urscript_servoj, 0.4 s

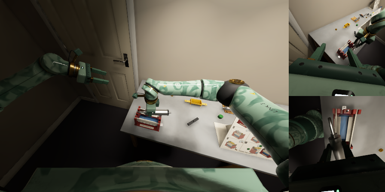R joints 74 16 -97 91 -136 95 -41, 409 -33 213, -1 0 -100, 100 0 -1, 34. L joints 58 60 -56 98 -85 61 -63, 511 214 400, 32 -76 -56, -92 -39 0, 70. Torso joints 499. Base. Head 0 50. Camera 102 2 733, 64 0 -77, 0 -100 0
servoj([1.2917, 0.2857, -1.6848, 1.5956, -2.3712, 1.6633, -0.7150]) # right
rq_move(175) # right
servoj([1.0047, 1.0543, -0.9730, 1.7172, -1.4778, 1.0561, -1.0973]) # left
rq_move(93) # left
set_torso([0.499])
set_base([0.000, 0.000, 0.0000])
set_head([0.0010, 0.8720])

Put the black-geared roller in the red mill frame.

servoj([1.2960, 0.2878, -1.6868, 1.6024, -2.3724, 1.6691, -0.7127]) # right
rq_move(200) # right
servoj([1.0050, 1.0557, -0.9734, 1.7246, -1.4816, 1.0522, -1.0889]) # left
set_base([0.045, 0.083, -0.1461])
set_head([0.0013, 0.8708])
